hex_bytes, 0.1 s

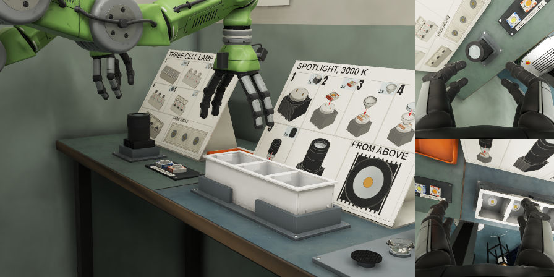R 61 185 1171, 1 100 5, 73 3 -68, 126, tips 18 -74 147, 18 74 147, -18 74 147, -18 -74 147. L -224 156 1437, 21 95 23, -22 28 -93, 70, tips 18 45 147, 18 -41 147, -18 -41 147, -18 41 147. Camera 346, 0 20 98, 100 -1 0

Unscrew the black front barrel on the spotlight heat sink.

8008008008008008000008008008008008008008008008008008008008357A784284F8488BC8B48007C38008008C37E78008C37E780073D7E7
